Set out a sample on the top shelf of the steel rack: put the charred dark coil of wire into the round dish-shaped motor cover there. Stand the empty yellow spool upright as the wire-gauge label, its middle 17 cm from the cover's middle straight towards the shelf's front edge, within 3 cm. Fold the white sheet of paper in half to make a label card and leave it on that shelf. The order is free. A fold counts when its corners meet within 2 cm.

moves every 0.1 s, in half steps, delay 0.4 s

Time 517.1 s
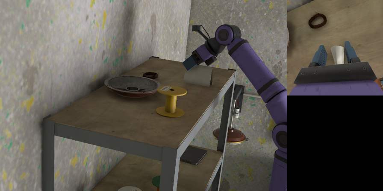C519 R549605657439571536551500586030e635641587

R504496497503500499500
R499490493510500494500
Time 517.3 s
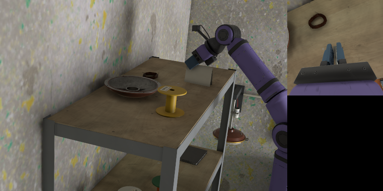C519 R549605657439571536551500586002e635641587

R495482488518500487500
R494484485528500483500
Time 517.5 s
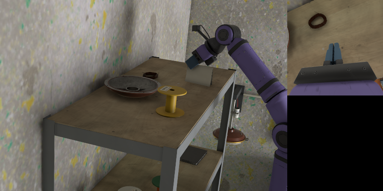C519 R549605657439571536551500586002e635641587

R495490481531500481500
R492498477533500482500
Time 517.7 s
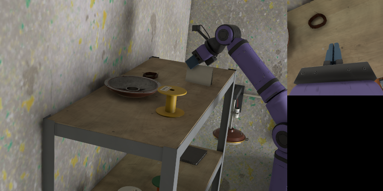C519 R549604656441571539551496586002e635641588

R491502479533500482500
R492504482534500480500
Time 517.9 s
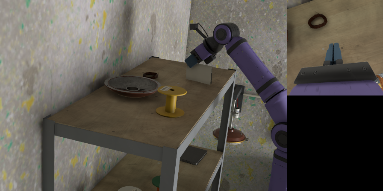C519 R548602655444571543551488585002e635641588

R494506483534500480500
R494510483534500480500
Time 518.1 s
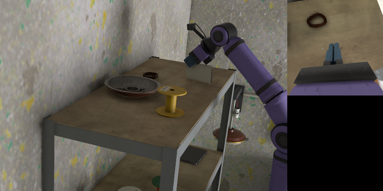C519 R546602653450568554549471582002e634641585

R495512481532500479500e493514443
R495514484531500481500
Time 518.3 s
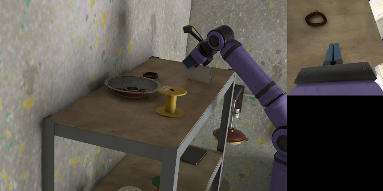C519 R545603651455564562546457577002e634642581

R496514486530502483500
R500508491519500490500
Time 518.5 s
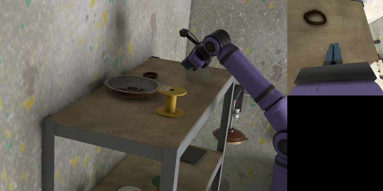C519 R544604649459558570542444571002e633643576

R502500497506500497500
hold
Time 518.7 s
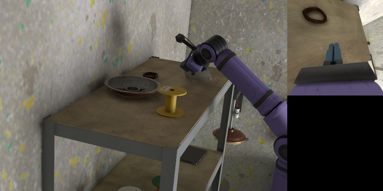C519 R543606647464552577538433564002e633645569

hold
hold
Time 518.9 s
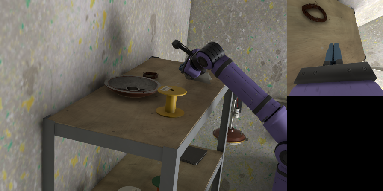C519 R543607646466547581535426558002e633646565

R503498499500500500540
R503498499500500500540
